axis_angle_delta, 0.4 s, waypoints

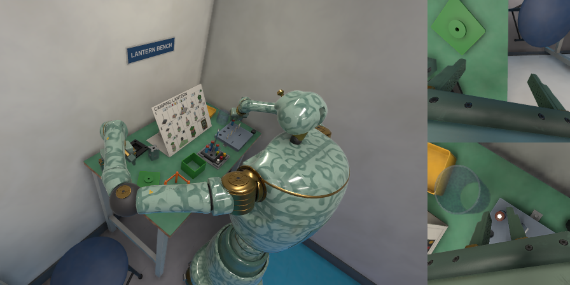R 601 -386 75, 41 -23 -88, -50 -87 0, 28. L 522 417 146, 0 -1 -100, 0 100 -1, 110. Base. Camera -92 611 923, 46 -57 -67, -63 -75 20

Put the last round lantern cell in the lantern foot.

right position: -0.1 0.0 -1.2; rotation: 0.00 0.13 0.99 0.5
left position: 0.0 0.0 0.0
base: 0.0 0.0 0.0
